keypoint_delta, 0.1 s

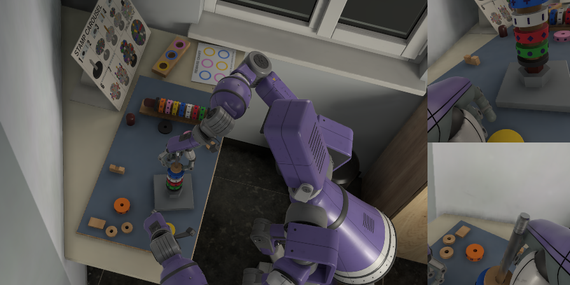R 41 1360 749, -5 94 -34, -99 0 14, 19, tips 17 23 107, 18 69 108, 6 45 64, -10 43 56. L 23 1501 609, 27 94 21, 61 0 -79, 38, tips 15 -10 115, 15 -83 115, 6 -43 74, -10 -40 66. Base. Camera 1539, 10 84 53, 99 -12 0

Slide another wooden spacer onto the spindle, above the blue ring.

R500505500495500501504500500t500501500i500498500m500500499r500499500 L500500500497499503503499496t500499500i500500500m500500500r500500500 B500500500
